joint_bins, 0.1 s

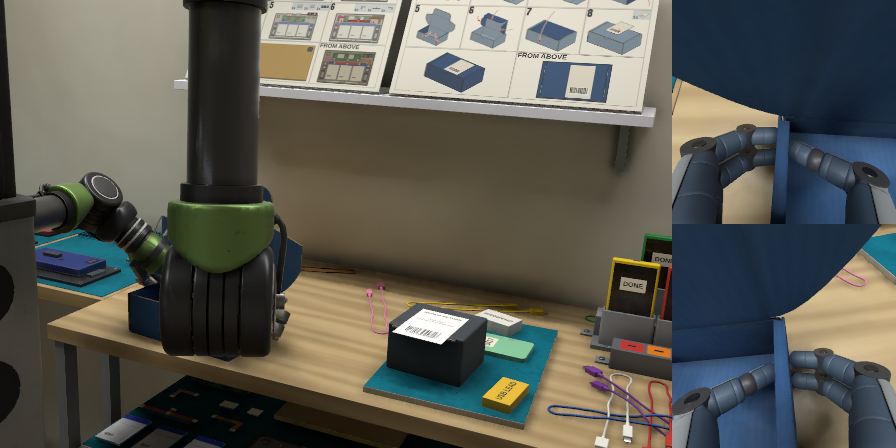R joints -38 -17 99 29 -26 86, 448 24 844, 74 6 -67, 7 -100 -1, 11, tips 0 -14 129, 12 14 130, -12 14 130. L joints 13 -22 111 46 -69 56, 441 222 854, 58 8 -81, 6 -100 -6, 4, tips 0 10 128, 12 -12 130, -12 -11 130. Torso joints 705. Base. Camera -442 -691 1308, 81 53 -24, 56 -83 5

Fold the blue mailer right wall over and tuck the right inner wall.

128 128 129 125 126 132 22 128 133 128 128 128 128 128 128 128 128 128 128 128 128 128 0 128 128 128 128 128 128 128 128 128 128 128 128 128
